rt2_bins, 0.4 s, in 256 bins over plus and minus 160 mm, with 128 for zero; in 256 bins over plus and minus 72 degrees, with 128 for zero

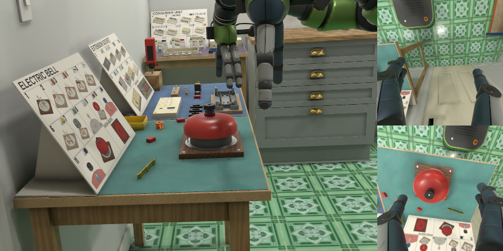R 453 -232 1023, 0 0 -100, -22 98 0, 126, tips 0 -75 144, 12 77 145, -12 77 145. L 411 290 1114, 0 0 -100, 17 98 0, 126, tips 0 75 145, 12 -74 147, -12 -74 147. Base. Camera 489 917 1255, 6 -95 -30, -100 -4 -6

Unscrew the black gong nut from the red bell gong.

0 136 123 122 128 128 116 55 128 140 128 128 116 128 128 116 128 128 128 128 128 128 128 0 128 128 128 128 128 128 128 128 128 128 128 128
